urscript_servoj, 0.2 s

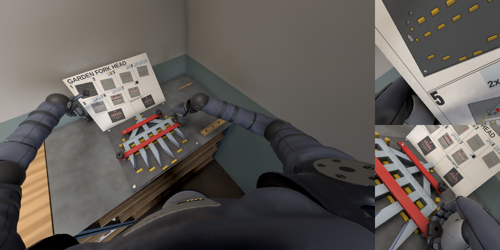R joints 42 35 -58 105 43 -63 18, 525 -77 918, 0 0 -100, 77 64 0, 25, tips 15 26 124, 24 67 126, 7 67 125, -10 43 56, -22 42 51. L joints 57 41 -57 55 36 -58 51, 697 446 910, 0 0 -100, -84 -55 0, 43, tips 15 -18 124, 23 -75 126, 6 -76 126, -10 -40 66, -21 -39 60. Torso joints 777. Base. Head -14 56. Camera 119 -18 1477, 54 -14 -83, -25 -97 0
servoj([0.7408, 0.6138, -1.0146, 1.8265, 0.7489, -1.0965, 0.3089]) # right
rq_move(188) # right
set_thumb([0.015, 0.026, 0.124]) # right
set_index([0.024, 0.067, 0.126]) # right
set_middle([0.007, 0.067, 0.125]) # right
set_ring([-0.010, 0.043, 0.056]) # right
set_little([-0.022, 0.042, 0.051]) # right
servoj([0.9922, 0.7140, -0.9865, 0.9659, 0.6277, -1.0145, 0.8933]) # left
rq_move(141) # left
set_thumb([0.015, -0.018, 0.124]) # left
set_index([0.023, -0.075, 0.126]) # left
set_middle([0.006, -0.076, 0.126]) # left
set_ring([-0.010, -0.040, 0.066]) # left
set_little([-0.021, -0.039, 0.060]) # left
set_torso([0.777])
set_base([0.000, 0.000, 0.0000])
set_head([-0.2522, 0.9780])

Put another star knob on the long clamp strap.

servoj([0.7059, 0.5836, -0.9967, 1.8585, 0.6016, -1.1739, 0.5003]) # right
rq_move(228) # right
set_thumb([0.019, 0.056, 0.114]) # right
set_index([0.022, 0.050, 0.120]) # right
set_middle([0.006, 0.054, 0.120]) # right
set_little([-0.021, 0.041, 0.051]) # right
servoj([0.9926, 0.7137, -0.9867, 0.9645, 0.6279, -1.0149, 0.8921]) # left
set_ring([-0.010, -0.040, 0.065]) # left
